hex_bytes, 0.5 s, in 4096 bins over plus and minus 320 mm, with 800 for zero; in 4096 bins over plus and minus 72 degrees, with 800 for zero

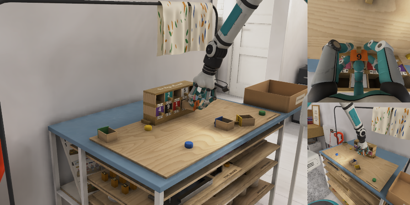R 202 403 1309, -23 96 17, -97 -24 -1, 42, tips 0 -35 147, 33 -11 147, 20 24 148, 12 -17 93, -28 -10 147. Base. Camera 487, 0 30 96, 100 -1 0

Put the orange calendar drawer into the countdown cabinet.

7E086C82680B7C58A6D37800800800800800800800800800800800800800800800800800800
